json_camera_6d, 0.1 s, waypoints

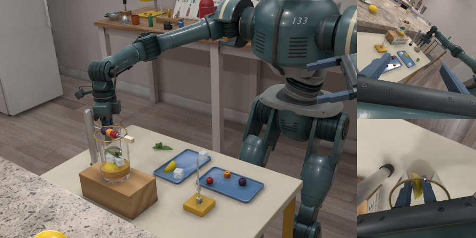R -217 52 1337, 5 92 38, 10 -38 92, 23. L 354 -93 1096, -96 19 19, -1 -74 67, 110. Base. Camera 695, -6 -90 -44
{"right": {"position": [-0.217, 0.052, 1.337], "rotation": [-0.994, 0.007, 0.113, 0.101, -0.385, 0.917], "gripper": 0.023}, "left": {"position": [0.354, -0.093, 1.096], "rotation": [-0.270, -0.646, -0.714, -0.010, -0.740, 0.672], "gripper": 0.110}, "base": [0.000, 0.000, 0.000]}

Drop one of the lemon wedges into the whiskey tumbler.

{"right": {"position": [-0.217, 0.062, 1.342], "rotation": [-0.994, 0.006, 0.112, 0.101, -0.377, 0.920], "gripper": 0.026}, "left": {"position": [0.354, -0.094, 1.096], "rotation": [-0.270, -0.646, -0.714, -0.010, -0.740, 0.673], "gripper": 0.110}, "base": [0.000, 0.000, 0.000]}
